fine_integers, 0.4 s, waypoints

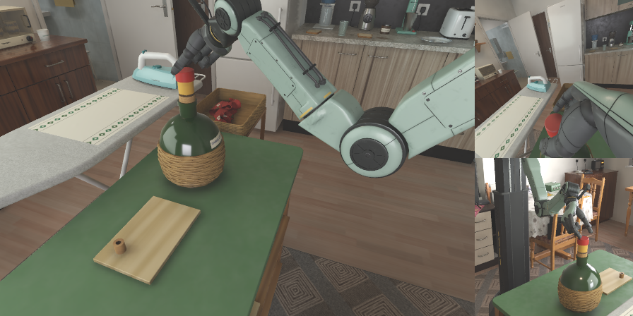R 783 -233 372, 72 8 -69, 10 -99 0, 41, tips 19 15 149, 19 98 150, 8 53 89, -14 49 80. Camera 380 417 588, 30 -77 -56, -93 -36 1
78254,-23299,37189,-28489,-1477,-12092,4133,1950,1473,14850,1936,9770,14999,795,5261,8934,-1363,4865,7974

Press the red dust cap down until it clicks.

78476,-24782,34884,-28485,-1455,-12103,3216,1952,2094,14851,1943,8993,15001,796,5204,8874,-1361,4865,7985
